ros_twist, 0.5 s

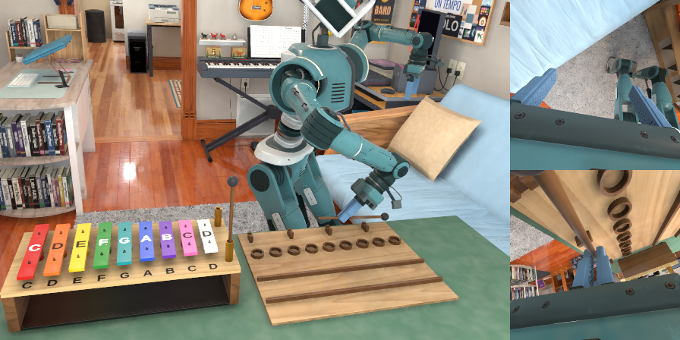R 296 -349 72, -47 -47 -75, 57 -81 16, 7. L 283 387 294, 0 0 -100, 0 -100 0, 110. Base. Camera 605 -1454 704, -44 80 -41, 86 51 6

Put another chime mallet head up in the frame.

right_twist: {linear: {x: -0.015, y: -0.109, z: 0.046}, angular: {x: -0.32, y: -0.41, z: -0.50}}
right_gripper: {position: 0.000}
left_twist: {linear: {x: 0.000, y: 0.000, z: 0.000}, angular: {x: 0.00, y: 0.00, z: 0.00}}
left_gripper: {position: 0.110}
cmd_vel: {linear: {x: 0.000, y: 0.000}, angular: {z: 0.000}}
